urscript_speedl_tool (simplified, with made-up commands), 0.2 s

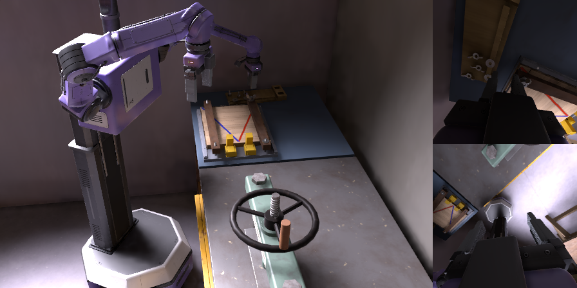R -59 648 1218, 0 100 0, -40 0 -92, 94. L 161 1075 2067, -1 100 0, 32 0 -95, 31. Base. Camera 1197, -1 57 82, 100 1 0

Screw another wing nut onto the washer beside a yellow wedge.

right: speedl(in_tool([0.000, 0.000, 0.000, 0.00, 0.00, 0.00]), a=5)
right: rq_move(0)
left: speedl(in_tool([-0.023, -0.114, 0.005, -0.02, 0.00, -1.66]), a=5)
left: rq_move(175)
set_base([0.000, 0.000, 0.00])
